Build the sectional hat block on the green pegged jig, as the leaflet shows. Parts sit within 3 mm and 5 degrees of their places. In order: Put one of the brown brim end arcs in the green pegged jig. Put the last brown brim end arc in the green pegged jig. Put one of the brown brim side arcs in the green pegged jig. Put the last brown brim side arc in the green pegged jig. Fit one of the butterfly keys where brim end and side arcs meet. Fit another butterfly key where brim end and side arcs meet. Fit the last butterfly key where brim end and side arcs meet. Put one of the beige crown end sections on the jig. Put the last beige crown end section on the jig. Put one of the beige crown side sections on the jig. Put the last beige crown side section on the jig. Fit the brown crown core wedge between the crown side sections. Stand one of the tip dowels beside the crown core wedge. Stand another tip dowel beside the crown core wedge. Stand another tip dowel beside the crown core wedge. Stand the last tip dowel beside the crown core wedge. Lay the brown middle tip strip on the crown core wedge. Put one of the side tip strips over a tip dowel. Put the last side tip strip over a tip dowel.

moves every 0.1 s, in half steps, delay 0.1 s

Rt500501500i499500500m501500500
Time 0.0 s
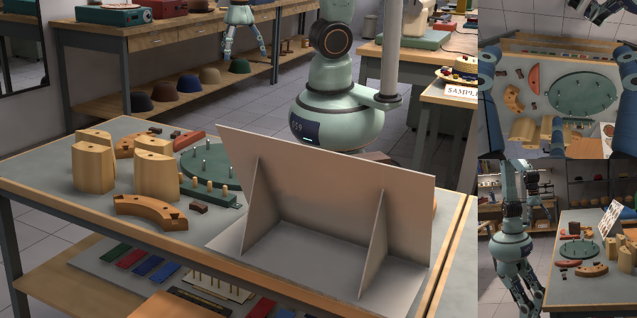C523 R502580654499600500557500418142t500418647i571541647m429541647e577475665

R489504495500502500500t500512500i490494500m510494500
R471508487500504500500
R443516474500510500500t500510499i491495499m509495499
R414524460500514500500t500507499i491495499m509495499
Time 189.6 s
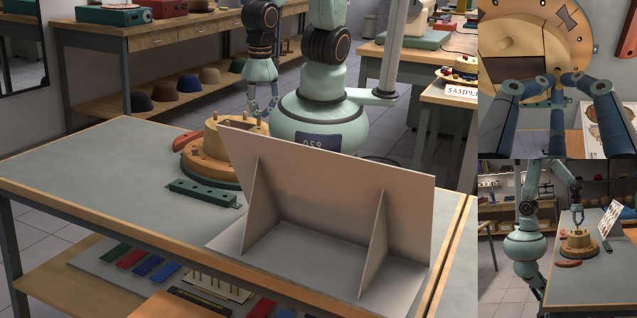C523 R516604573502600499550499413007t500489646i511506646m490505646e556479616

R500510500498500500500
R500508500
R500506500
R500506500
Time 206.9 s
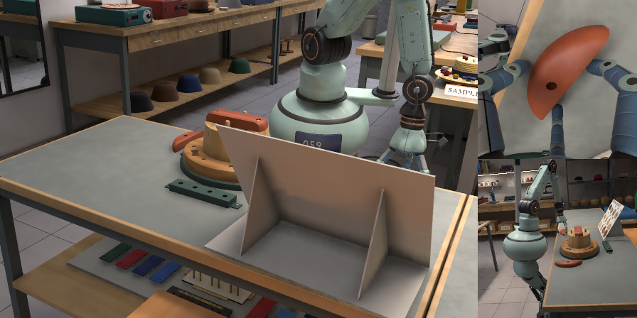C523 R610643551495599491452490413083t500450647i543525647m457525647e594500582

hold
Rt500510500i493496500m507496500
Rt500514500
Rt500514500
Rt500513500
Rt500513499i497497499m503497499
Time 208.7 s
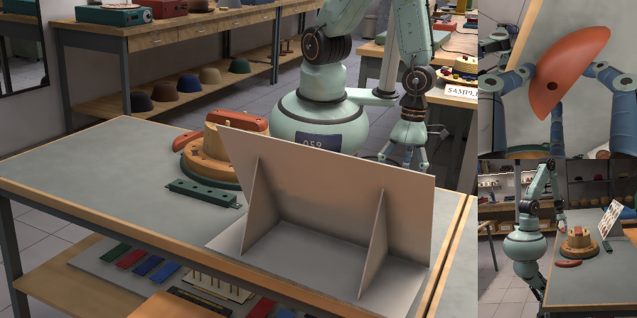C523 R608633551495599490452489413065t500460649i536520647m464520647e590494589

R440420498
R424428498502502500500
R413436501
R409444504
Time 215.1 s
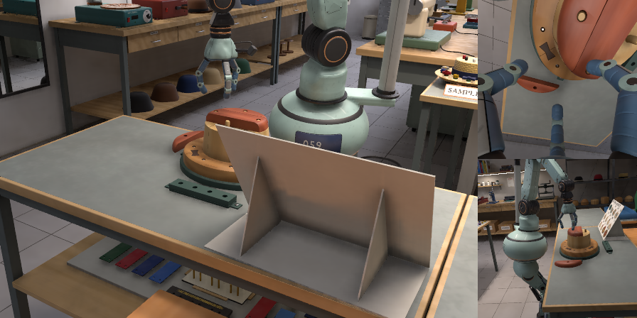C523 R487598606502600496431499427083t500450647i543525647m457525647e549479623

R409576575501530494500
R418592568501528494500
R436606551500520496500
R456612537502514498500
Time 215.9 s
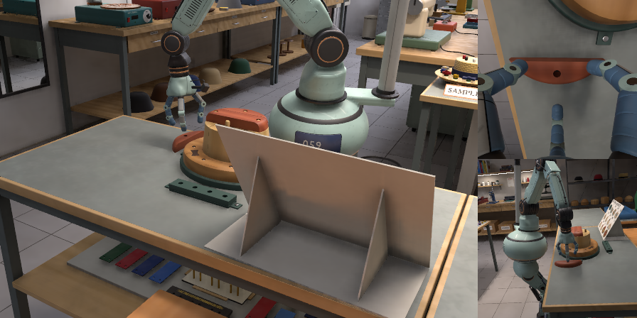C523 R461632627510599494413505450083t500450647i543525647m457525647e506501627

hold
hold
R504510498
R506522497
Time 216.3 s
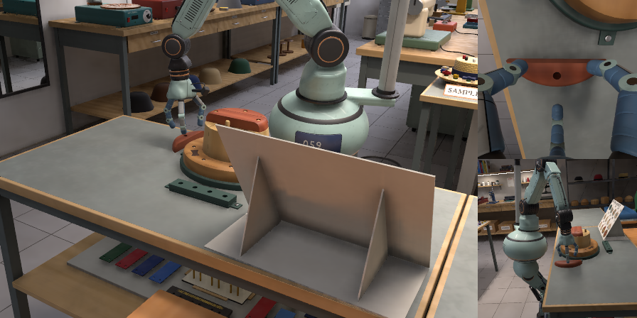C523 R461633627509599494413505450083t500450647i543525647m457525647e506501626

R506536497
R504542496
R504534496
R502520498500502500500
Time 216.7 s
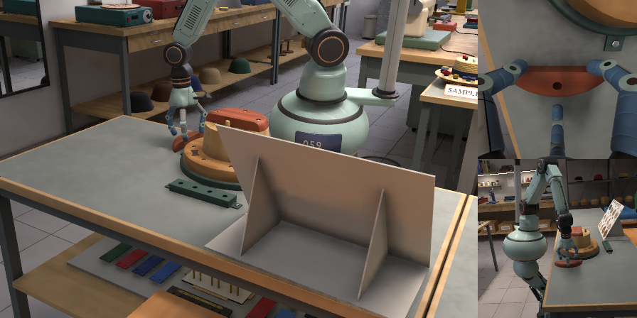C523 R463641626509599495413505450083t500450647i543525647m457525647e502505625

R502510500
hold
hold
hold
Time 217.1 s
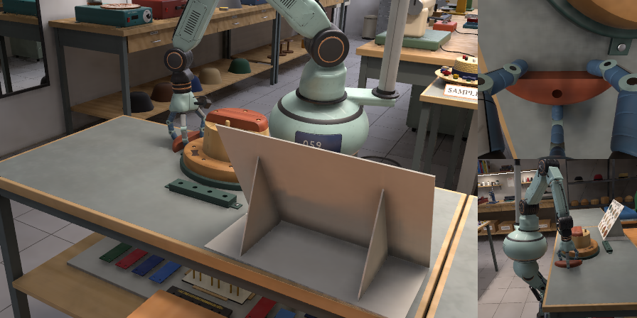C523 R463643626509599495413505451083t500450647i543525647m457525647e501506625

Rt500509500i493496500m509495500
hold
Ri494496500m509495500
Rm508495500
Ri498499500m508495500
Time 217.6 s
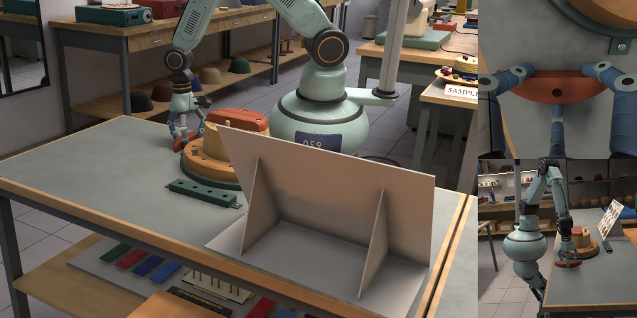C523 R463643626509599495413505451068t500458647i537521647m465520647e501506625

Rt500502500i496499500m508494500
Rt500503499i495499499
Rt500504499i493499499
Rt500505498i492500498
Ri492500498
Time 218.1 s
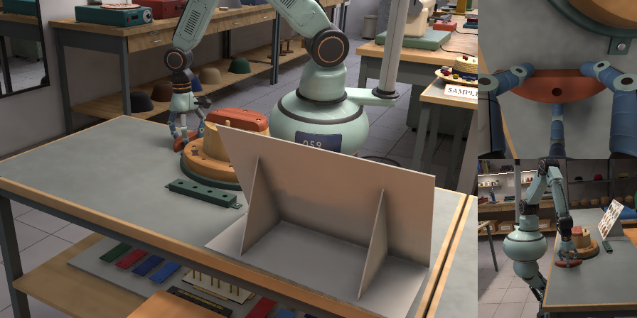C523 R463643626509599495413505451066t500459646i536520647m465520648e501506625

hold
hold
R500490500
R500476500
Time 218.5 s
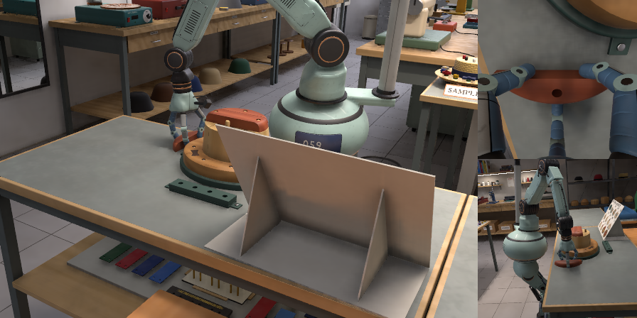C523 R463642626509599495413505451064t500460646i534520646m465520648e502505625

R499456494500496500500
R498440486500490500500
R497428470500482500500
R497422455500474498500
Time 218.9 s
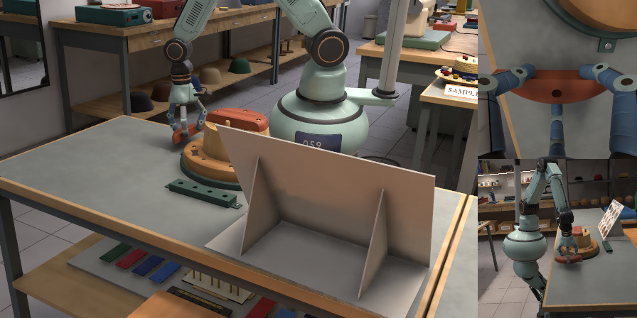C523 R462632624509599495416505447064t500460646i534520645m464520649e509499624

R500428446500468498500
R502438442500466500500
R504446442500464500500
R508450443500464500500
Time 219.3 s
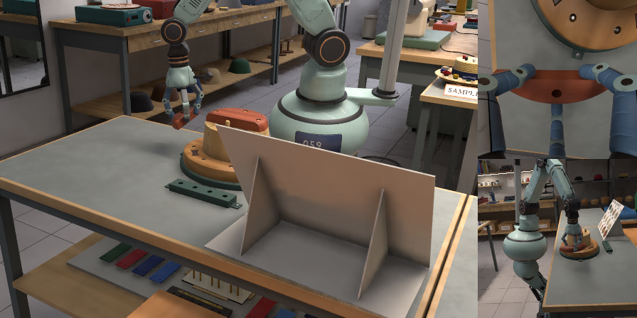C523 R463617612510599498431505428064t500460645i534520645m464520649e518493619

R510456445500464500500
R514460447500464498500
R516462449498464498500
R519466452498464500500
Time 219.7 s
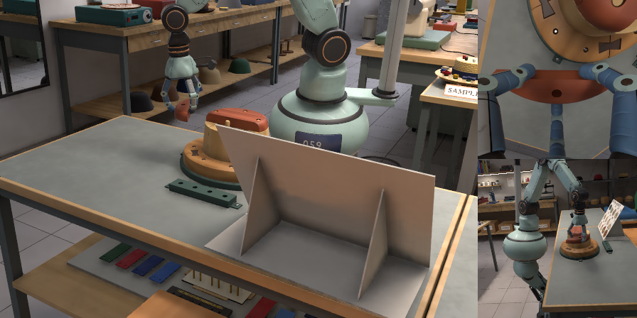C523 R465608601511599501453506412064t500460645i534520645m464520649e524490615

R523468454500462500500
R527470455500462500500
R529474457498464498500
R533476459498464498500
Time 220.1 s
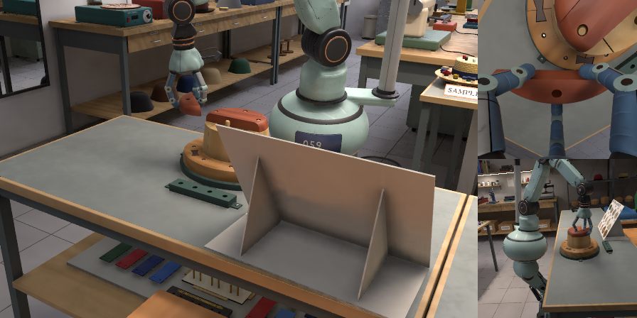C523 R469602592510599503477506403064t500460645i534520645m464520649e529489613

R536478462500464500500
R538480462500464500500
R542482464500464500500
R544486469500464500500
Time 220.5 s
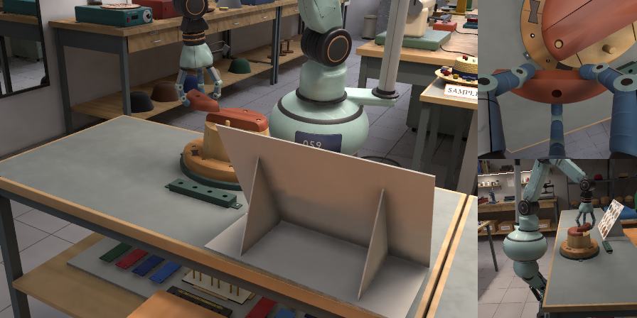C523 R478596582509599506507506400064t500460645i534520645m464520649e537486611

R548492469500464498500
R550496469500464498500
R553506474500464500500
R553516476498466500500
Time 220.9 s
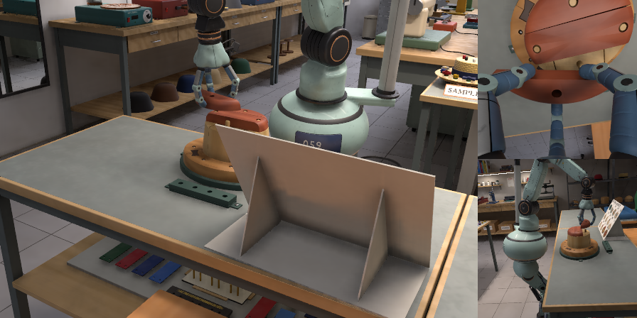C523 R489595576507599509535506406064t500460645i534520645m464520649e544484611

R538528484498478498500
R521532492500488498500
R508522497500494500500
hold
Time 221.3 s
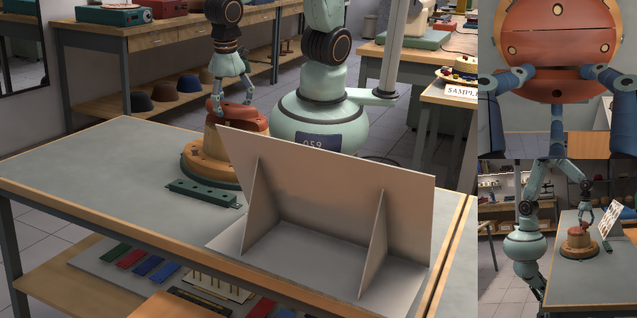C523 R496601573506599510549506413064t500460645i534520645m464520649e544484609

hold
hold
hold
R500500500498500500500
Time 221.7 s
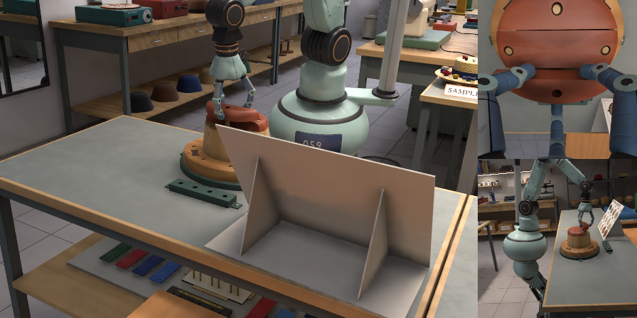C523 R496601573505599509549506413064t500460645i534520645m464520649e544484609

R500500500
R500500500498500502500
R500500500498498504500
R500500500496498502500
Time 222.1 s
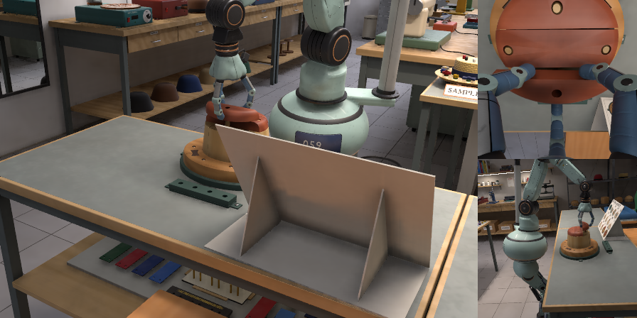C523 R496601573504600508550505413064t500460645i534520645m464520649e545484609

R500500500496500502500
R500500500498500502500
R500500500498498502500
R500500500498498502500
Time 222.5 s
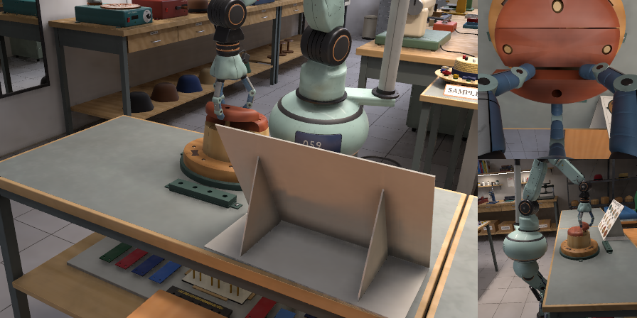C523 R496601572503600505550503414064t500460645i534520645m464520649e545483610

R500500500498500502500
R500502498496500504500
R500504500
R502506500
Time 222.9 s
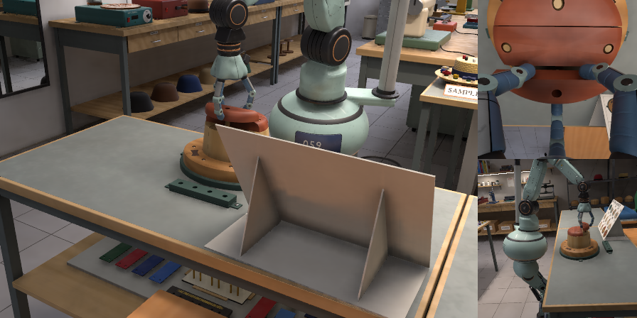C523 R496602572501600503550502414064t500460645i534520645m464520649e546483611

R500508500
R500508500
R500506500
R500504500
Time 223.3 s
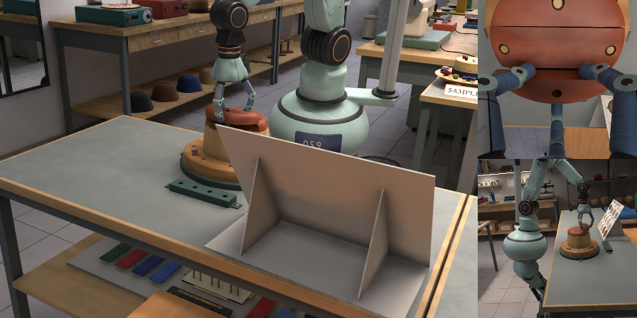C523 R496604572501600503550502414064t500460645i534520645m464520649e545483610

R500504500
R500508500
R500508500
R500506500
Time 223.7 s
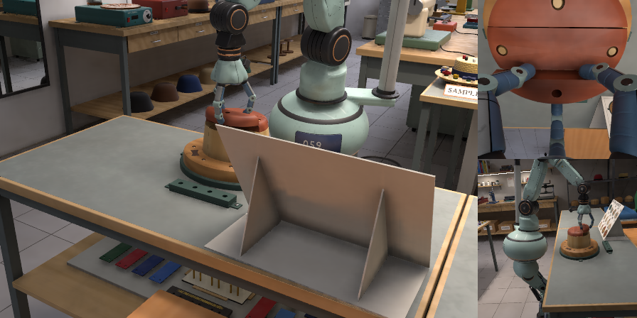C523 R496605572501600503550502414064t500460645i534520645m464520649e545484609

hold
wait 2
Rt500498502i504501502m489506500
Rt500496503i504500502m488507500
Rt500496503i505500502m488507500
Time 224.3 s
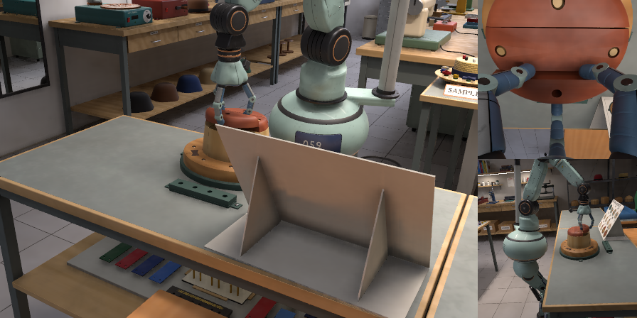C523 R496605572501600503550502414068t500459647i534520646m460522649e545484609

Rt500499501i505500502m496503500
Rt500502499i504501501m502499500
Rt500503497i502501500m505497500
Rt500502498i501502499
